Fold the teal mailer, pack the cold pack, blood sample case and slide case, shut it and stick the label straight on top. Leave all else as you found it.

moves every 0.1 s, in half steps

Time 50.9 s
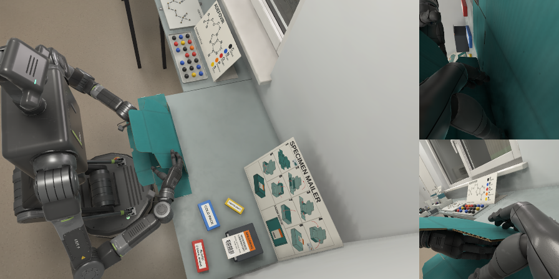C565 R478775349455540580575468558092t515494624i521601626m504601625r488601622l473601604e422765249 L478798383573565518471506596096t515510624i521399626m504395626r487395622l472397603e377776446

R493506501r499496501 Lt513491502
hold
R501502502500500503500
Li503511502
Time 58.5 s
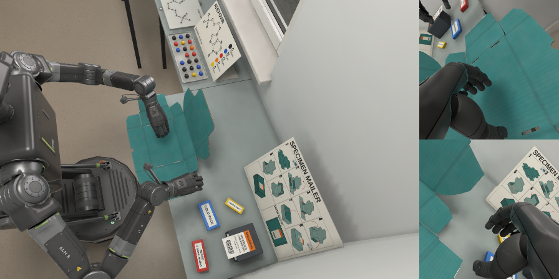C565 R505770322519598510587479545055t515512624i521582626m504583625r488583622l473585609e438736237 L468789395510599503462501592072t515496625i521410625m504410625r488409622l474411609e389763446

L518498508 B489500500
L515498505 B492500500
L512500505 B494500500
L510500505 B496500500
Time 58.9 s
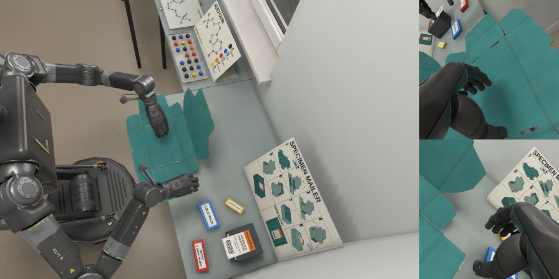C565 R501770321519598510587479545055t515512624i521582626m504583625r488583622l473585609e434736236 L467789395510599503462501592072t515496625i521410625m504410625r488409622l474411609e388762444

hold
hold
hold
R509534529497502508500t500501500r500498500l500499500 L510526496496510511500t500502500i500498500m500498500r500498500l499495498
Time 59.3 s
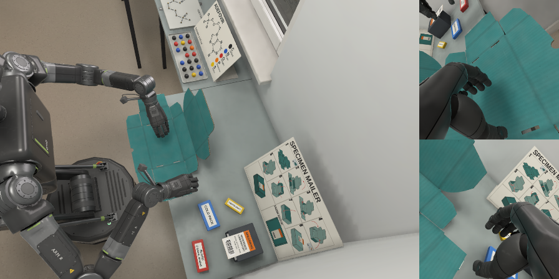C565 R501770321519598510587479545055t515512624i521582626m504583625r488583622l473585609e434736236 L468789395510599503462501592072t515496625i521410625m504410625r488409622l474411609e388762444

R520568554492504515500t500503500i500497500m500497500r500497500l500498500 L522550492494518521500
R541592568490506522500t500505500i500498500m500499500r500496500l500496500 L520552493495516518500t500502500l499495498
R557590559490508522500t500515498i500493499m500496499r500495500l500495500 L510536499498508507500
R551578556490508519500t500503500i500496500m500496500l500497500 L498524501
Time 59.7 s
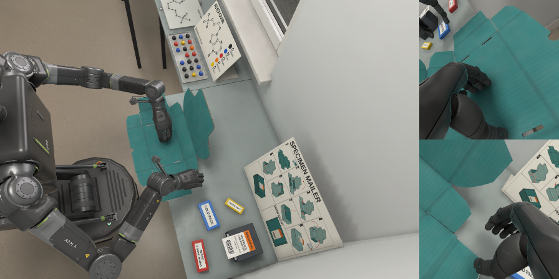C565 R506783330508600505590491543050t515516624i521580626m504581625r488580622l473582609e442746252 L471797394500600500470500595075t515498625i521408625m504408625r487407622l473410609e394761440

R533564556492508515500t500507499i500495500m500496500l500498500 L494524502
R503534553495504507500t500495501i500500501 L494526502
R478504545500500497500 Lm499498501
R454478524504494486500i500501500 Lm499497501
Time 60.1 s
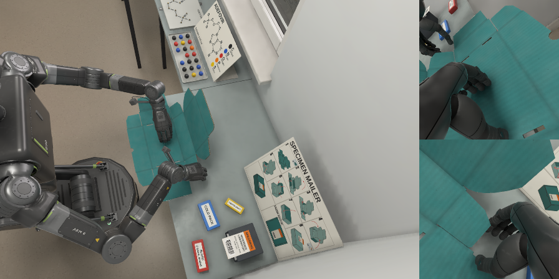C565 R510794341499600500592501540040t515521624i521576626m504577625r488577622l473579609e446750265 L471798393501600500471501596076t515500624i521408625m505409625r487407622l473410609e395761439

R441466506509492479500
R435466504513488473500e462504441
R436474518518484469500 Lt500498500i500499500m499496502
R448484538518482469500
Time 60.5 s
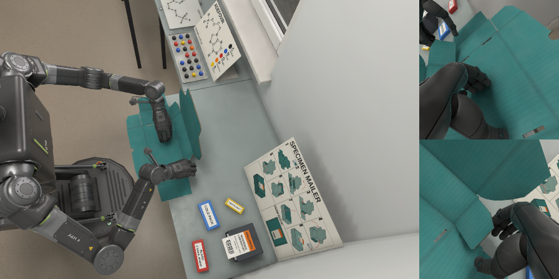C565 R498788344517598509587481546044t515518625i521577626m504577625r488577622l473579609e439752255 L471798393501600500471501596076t515500624i521408625m504410625r487407622l473410609e394761439

R462490551516484470500 Lt500498500m499495502
R483498565513488478500i501499499 Li501499500
R496506572508492488500 Lm499494501
R505520573503494495500 Lt500497500
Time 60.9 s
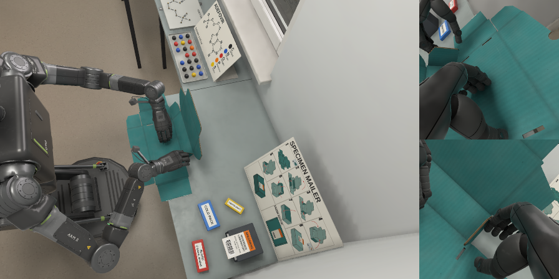C565 R494787355531593520579464550043t515518625i521575625m504577625r488577622l473579609e435758259 L471798393501600499471501596076t515500624i521407625m504410625r487407622l473410609e394761439

R508532564 Lm499493502
R511538549i500501501 Li499500500
R510532533 Lt500497501i499501500
R507518515 Lm499493502
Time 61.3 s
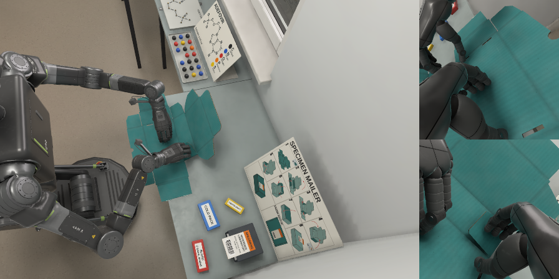C565 R495793365531593520577463551043t515518625i521576625m504577625r488577622l473579609e435763268 L471798393502600499471501596076t515499624i521407625m504409625r487407622l473410609e394761439

R504508505
hold
R503496495
R501470467e505480464 Lm499492501
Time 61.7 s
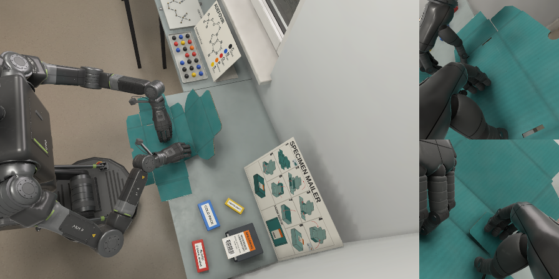C565 R495794366531593520577463551044t515518625i521576625m504577625r488577622l473579609e435763269 L471798393502600499471501596075t515499624i521408625m504409625r487407622l473410609e394761439

R496446435e503464431 Lt501498501
R485450407e488456407
R470474402e469460400
R447496408500502500500e451468405 Lm498492501
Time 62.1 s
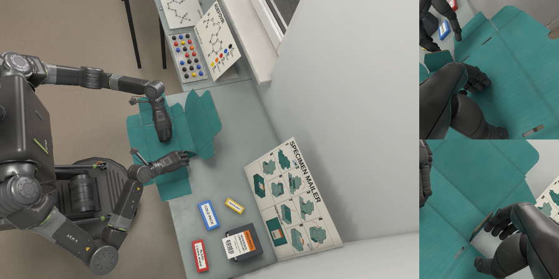C565 R492786350532593520577462551044t515518625i521576625m504577625r488577622l473579609e433756253 L471798393501600500471501596075t515498625i521408625m504409625r487407622l473409609e394761439

R428506430 Lt501498500m498491501
R406508471502506499500 Lt500498500i500502500m499497500
R392506510503510497500 Lt500494500i500504500m500501500
R384506532505514493500 Lt501490500i500506500m500502500
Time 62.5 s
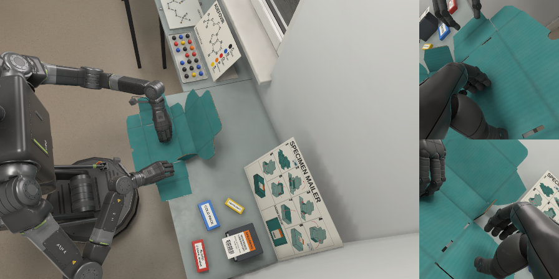C565 R475787342534592520579460548044t515518625i521576625m504577625r488577622l473579609e422757243 L471798393501600500471500596075t514499625i521409625m504409625r487407622l473409609e394761439

R387510535505516488500e425570536 Lt501492501i500503501m500501501
R396518533507520481500e408572543 Lt501493501i500502501m500500501
R402528530510526475500e392570549 Lt501495501i500501501
R409536529512526471500e385560550 Lt500496500i500501500m500499500
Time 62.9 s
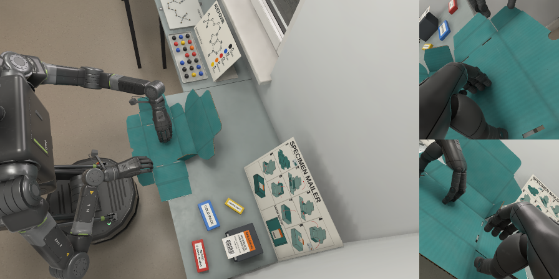C565 R454789347547586520579449534044t515518625i521576625m504577625r488577622l473579609e404771251 L471798393501600500471501596075t515499625i521409626m504409625r487407622l473409609e394761439

R420540530512524468500e398546547
R453546531511514470500
R491548529509506474500 Li500501500
R525534526505500482500 Lt501497501i500501500
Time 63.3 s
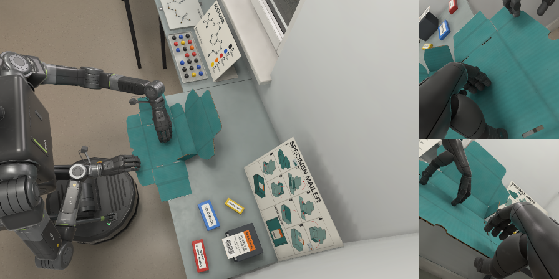C565 R444796352564575519571433522044t515518625i521576625m504577625r488577622l473579609e390777259 L471798393501600500471501596075t514499624i521409625m504409625r487407622l473409609e395761439

R540512521502498493500 Lt501498501
R540472516498500507500 Li501500500m500499501
R529444509495500518500
R532428509493500525500e530504522 Lt500498500i500499500
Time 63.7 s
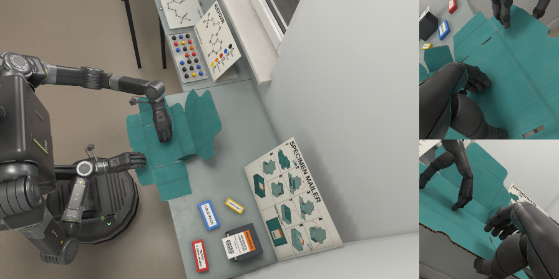C565 R450795356564574520571433521047t515514625i521576625m504577625r488577622l473579609e393779262 L471798393501600500471500596075t515499625i521409625m504409625r487407622l473409608e395761439

R543432513491500526500e546506534
R555442518491500526500t500506499e559508549
R565454520492500528500t500508499e566506557
R574468523492500528500t500510499e571500560 Lt500499500
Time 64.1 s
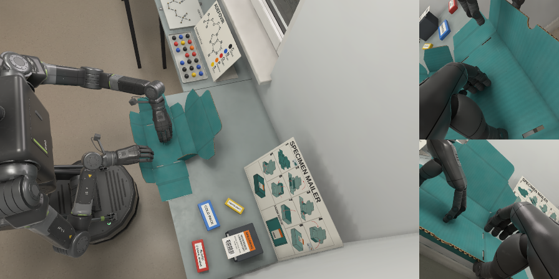C565 R459784359549586515582448525050t515511624i521576625m504577625r488577622l473579609e403780270 L471798393501600500470501596075t515499624i521409625m504409625r487407622l473409608e395761439

R579484524491500529500t500511499
R580504525490500528500t501512499
R576518524491500526500
R560524517494500521500t502510499
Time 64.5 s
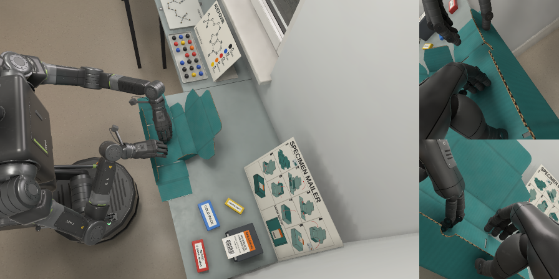C565 R472784363533594510590466528045t514516624i521576625m504577625r488577622l473579609e416778281 L471798393501600500470501596075t515499624i521409625m504409625r487407622l473409608e394761439

R535518507496500514500t502509500
R487498485498492510500
R447482461497486508500t502508500e491496450
R434490427e472492413
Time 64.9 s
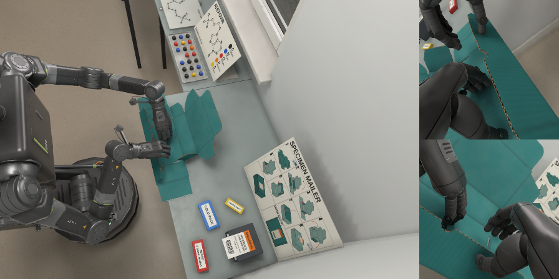C565 R471784361524597509591474533039t516522624i521576625m504577625r488577622l473579609e417777280 L471798393501600500471501596075t515499624i521409625m504409625r487407622l473409608e394761439

R448512404t500502499
R472528395t499500500
R491530404500500503500t499498500
R500520439t499494500
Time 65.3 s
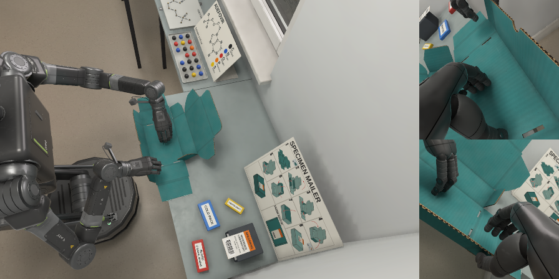C565 R464787342523597509590475535038t516523624i521576625m504577625r488577622l473579609e409773258 L471798393501600500470501596075t515499624i521409625m504409625r487407622l473409608e394761439

Rt499494500
hold
hold
hold
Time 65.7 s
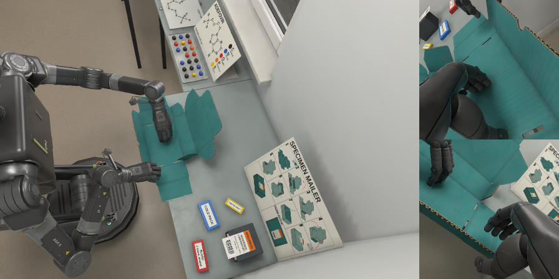C565 R464788339522597509591476535043t515518624i521576625m504577625r488577622l473579609e408772254 L471798393501600500470501596076t515500624i521409625m504409625r487407622l473409608e394761439

hold
hold
R506502500
hold
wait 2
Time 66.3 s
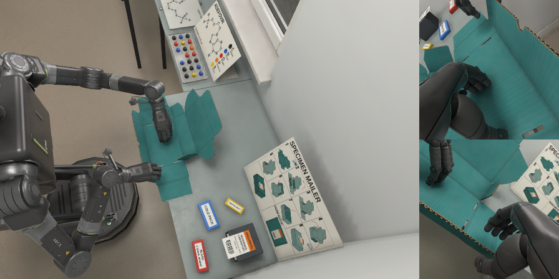C565 R464788339522597509591476535043t515518624i521576625m504577625r488577622l473579609e408772254 L471798393501600500470501596076t515500624i521409625m504409625r487407622l473409608e394761439

R513506491498488501500t500497500i500503500m500502500r500503500l499503500
R525510480498476504500
R538506477497478505500t500495500i500505500m500504500r500505500l500504500
R545500487498490507500
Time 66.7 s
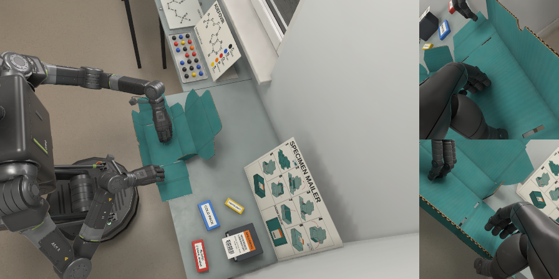C565 R468790336520598510587478545049t515515624i521579626m504579625r488580622l472582609e411766248 L471798393501600500470501596076t515500624i521409625m504409625r487407622l473409608e394761439

R556490507498510507500
R566484524498526507500
R561478545498528504500e553528592
R547478560498522501500
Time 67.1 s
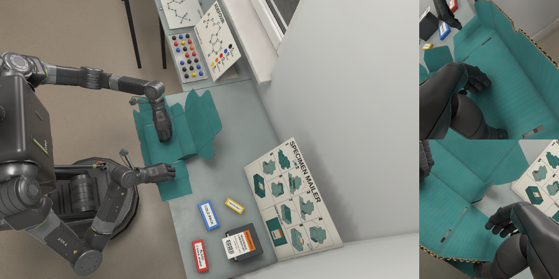C565 R479787339516598507592483535055t514511624i521581625m504581625r488582622l473584609e420769258 L471798393501600500470501596076t515500624i521409625m504409625r487407622l473409608e394761439

R521480569t501502501
R496484575500506500500
R471492570
R455502563t502501500
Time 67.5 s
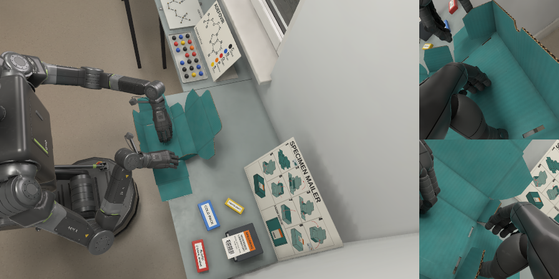C565 R479784352516599506594483530053t514513625i521581625m504581625r488582622l473584609e425772274 L471798393501600499471501596076t515500624i521409625m504409625r487407622l473409608e394761439

R445518553
R443530541t502500500
R461526526t502499500
R482514510
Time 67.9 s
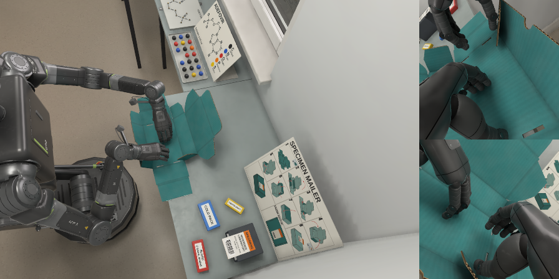C565 R469788361517598506594482530052t515514625i521581625m504581625r488582622l473584609e420776280 L471798393501600500471501596076t515499624i521409625m504409625r487407622l473409608e394761439

Rt502498500
R507500496
R537484481e527484485
R569468461t500498500
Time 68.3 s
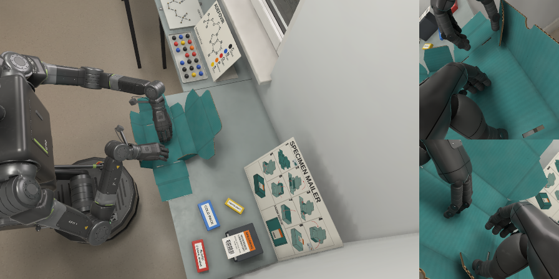C565 R471788360516598506594483530053t517513625i521581625m504581625r488582622l473584609e421776279 L471798393501600500470501596076t515499624i521409625m504409625r487407622l473409608e394761439

R580472430500492497500
R570492410502484493500t499501500r500499500
R549510404502474493500t499506500i500497500m500499500
R534516414500468494500t499502500i500498500m500498500r500498500l500499500
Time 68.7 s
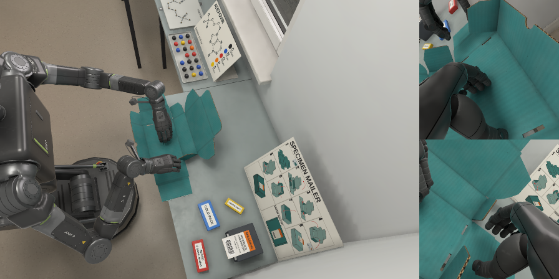C565 R484785344519598508590479538052t516513625i521581626m504581625r488582622l473584609e424768262 L471798393501600500471501596076t515500624i521409625m504409625r487407622l473409608e394761439

R514512434497464503500t499506499i500497500r500497500l500497500
R500510455492464509500t500515497i499491499m500495499r500495500l500495500
R492506467488462513500t500502500i500496500m500496500l500497500
R491508471488462513500t500507500i500495500r500495500l500495500
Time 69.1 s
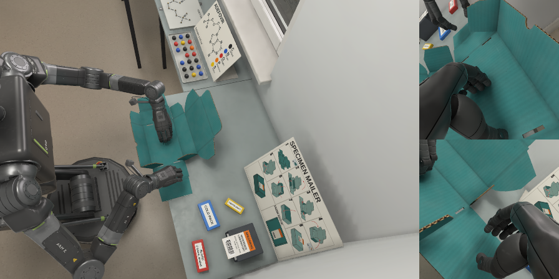C565 R485787334514599508580483557037t515523623i521574625m504577625r488578622l473580609e425758246 L471798393501600500471501596076t515500624i521409625m504409625r487407622l473409608e394761439

R492506470488462513500t500496501i500499500r500498500l500499500
R489508469488462516500t500501500i500497500m500496500r500495500l500496500
R489506469486460515500i500498500m500495500l500496500
R489506469488460513500t500499500i500500501m500498500
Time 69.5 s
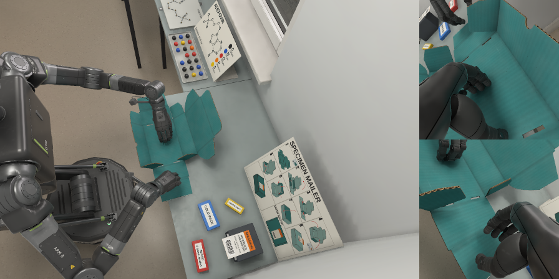C565 R482789327503600501561498579034t515523624i521571625m504572625r488572622l473575609e428748240 L471798393501600500471501596076t515500624i521409625m504409625r487407622l473409608e394761439

R489508472495460510500t500509499i500496500m500499500
R489510472501460504500t500500501i500499500m500499500
R489510472507460499500t500505500i500496499m500498500
R489512472509458498500t500497501i500501500
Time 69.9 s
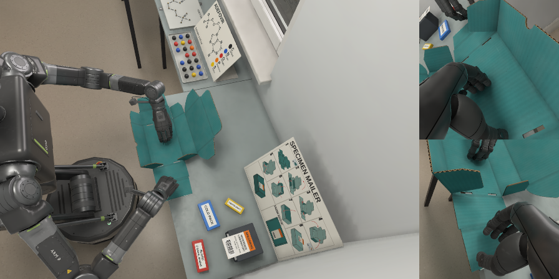C565 R480790321500600500537500593029t515525624i521569625m504571625r488571622l473573609e428742235 L471798393501600499471501596076t515500624i521409625m504409625r487407622l473409608e394761439

R489510472510458499500t500498500
R489512472510458499500
R489510472509458498500
R490512474509460498500
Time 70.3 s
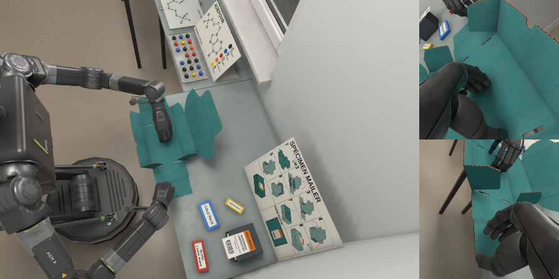C565 R478792316500600506513494599031t515524624i521570625m504570625r488571622l473573609e426740232 L471798393501600499471501596076t515500624i521409625m504409625r487407622l473409608e394761439

R493512477513466499500
R494512481518476500500
R498512486527488500500
R501512489533498501500
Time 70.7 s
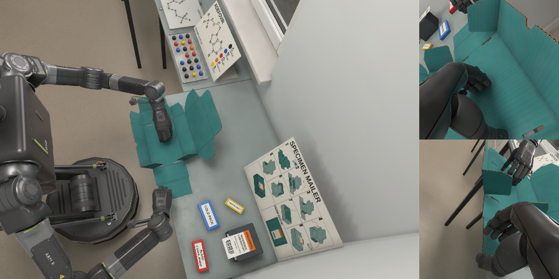C565 R476795311499598519492481598031t515523624i521570626m504570625r488571622l473573609e423741231 L471798393501600499471501596076t515500624i521409625m504409625r487407622l473409608e394761439

R503512492535504501500
R503514492535506501500
R503514492535506501500
R505514490535506501500
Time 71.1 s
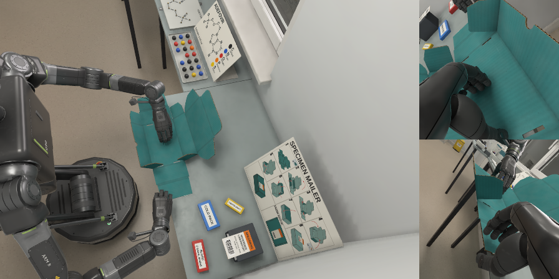C565 R477797310499591542495458591031t515523624i521570626m504570625r488571622l473573609e417746231 L471798393501600500471501596076t515500624i521409625m504409625r487407622l473409608e394761439

R503514492537506503500e476536515
R503514492537506503500
R503514492535506501500
R506516498533504501500
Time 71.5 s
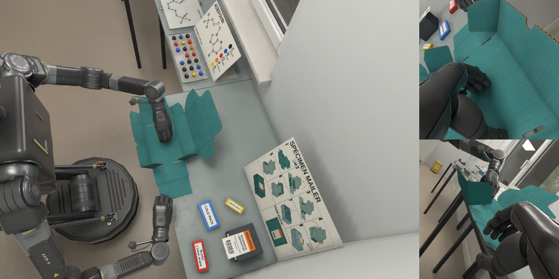C565 R477799309500577564499436577031t515523624i521570626m504570625r488571622l473573609e413754235 L471798393501600499471501596076t515500624i521409625m504410625r487407622l473409608e394761439

R518512530523502502500
R530504559
R526466557
R515428535496500501500e513474481
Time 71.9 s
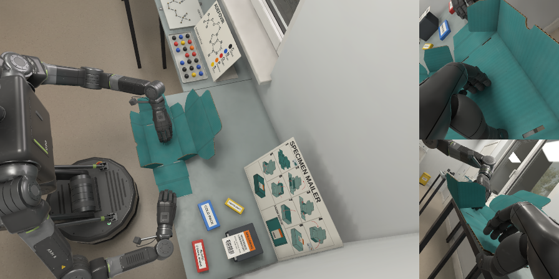C565 R481799317500570571500429570031t515523624i521570626m504570625r488571622l473573609e416760243 L471798393501600499471501596076t515500624i521409625m504409625r487407622l473409608e394761439

R505402524492498499500e511454461
R502400533487496501500e519450464
R500406548484494500500e531454478
R502412560482492500500
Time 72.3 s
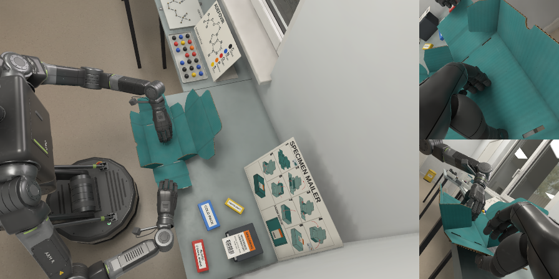C565 R481780322499576566499434576033t515522625i521570626m504570625r488571622l473573609e420751236 L471798393501600499470501596076t515500624i521409625m504410625r487407622l473409608e394761439

R499422572480488499500
R499432581477484498500
R497446590476478497500t499502500
R496456596473474497500
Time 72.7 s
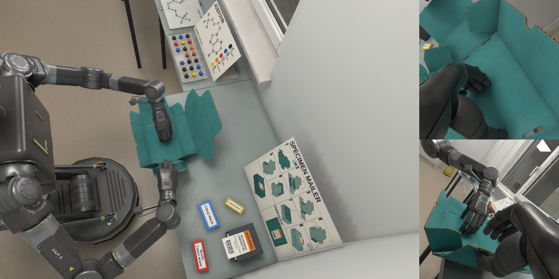C565 R480767337494585553489447584033t515522625i521570626m504570625r488571622l473573609e432746241 L471798393501600500471501596076t515500624i521409625m504410625r487407622l473409608e394761439

R494470603472472495500t499503500
R495480597473474494500
R495490568482482495500
R499490530489492496500t500502499
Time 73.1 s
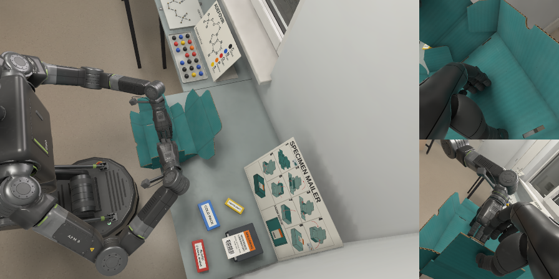C565 R479763354489593536473462588031t515523625i521570626m504570625r488571622l473573609e447744258 L471798393501600499471501596076t515500624i521409625m504409625r487407622l473409608e394761439

R503472503483502496500
R505450496473510494500t500499499i500502500m500502500r500502500l499502500e528448499
R497460500473522494500t500498500m500503500
R486488505480532499500t500497500i500503500r500502500l500502500
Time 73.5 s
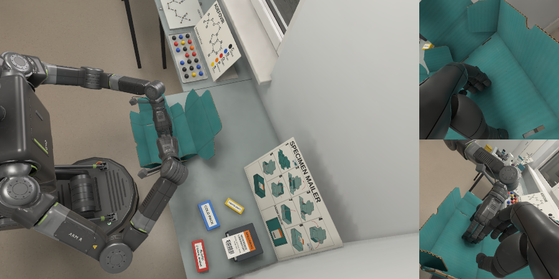C565 R479756353494597523477476594033t515523624i521572626m504572625r488572622l472575609e451736258 L471798393501600499471501596076t515500624i521409625m504409625r487407622l473409608e394761439

R475510508486538502500t500496500i500503500m500503500r500503500l500503500
R475512508487540503500
R475512511486542502500t500495500i500504500m500504500r500504500l500504500
R477512510486542502500t500497500i500502500l500502500
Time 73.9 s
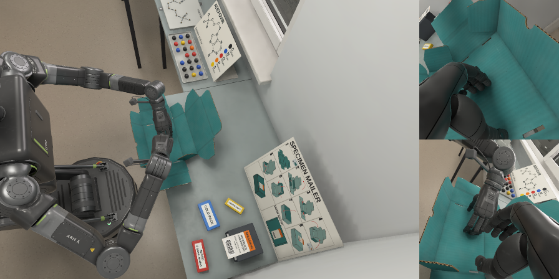C565 R474759354498599514503486599041t515519624i521575626m504575625r488576622l472578609e450735255 L471798393501600499471501596076t515500624i521409625m504409625r487407622l473409608e394761439

R477512510486542502500t500495500i500505500m500505500r500504500l500504500
R477512510487540503500t500498500i500502500m500502500r500502500l500502500
R475512511487540503500t500495500i500505500m500504500r500505500l500505500
R478510508489538502500m500503500
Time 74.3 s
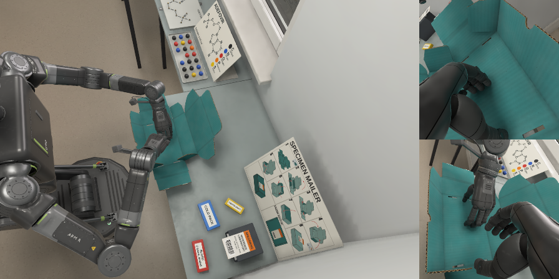C565 R470761355499600505531495595049t515515624i521579626m504579625r488580622l473582610e451735256 L471798393501600499471501596076t515500624i521409625m504409625r487407622l473409608e394761439

R485506507490526501500
hold
hold
hold
hold
